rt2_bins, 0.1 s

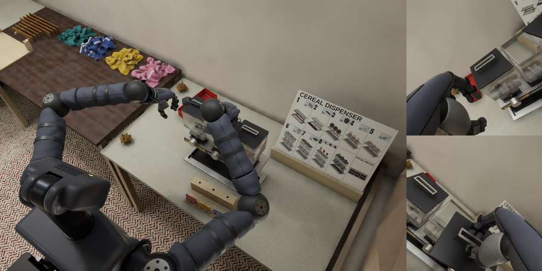R 622 -73 449, 3 3 -100, 99 10 3, 13, tips 16 37 123, 24 65 125, 6 65 125, -10 43 56, -22 42 51. L 592 156 417, 4 -2 -100, -100 3 -4, 35, tips 16 -21 124, 24 -71 125, 7 -72 125, -10 -40 66, -21 -39 59. Base. Camera -22 -472 1337, 50 38 -78, 56 -83 -5

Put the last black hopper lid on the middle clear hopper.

0 143 137 127 130 128 121 255 128 128 128 128 128 128 128 128 128 128 128 128 128 128 128 128 128 128 128 128 128 162 128 128 128 128 128 128 128 128 128 128 128 128 128 128 128 128 128 128
